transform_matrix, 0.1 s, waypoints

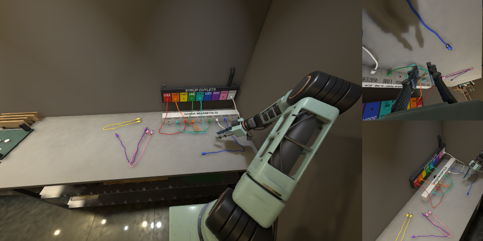R 514 -168 110, 32 56 -76, -87 50 0, 30. Base. Head -4 44. Camera 2 129 756, 72 -5 -69, -7 -100 0
matrix: -0.382 -0.867 0.320 0.514 -0.663 0.498 0.560 -0.168 -0.644 0.002 -0.765 0.110; gripper: 0.030
base: 0.000 0.000 0.000
head: -0.069 0.767

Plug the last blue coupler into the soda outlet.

matrix: -0.273 -0.935 0.228 0.492 -0.714 0.356 0.603 -0.140 -0.644 0.002 -0.765 0.105
head: -0.066 0.769
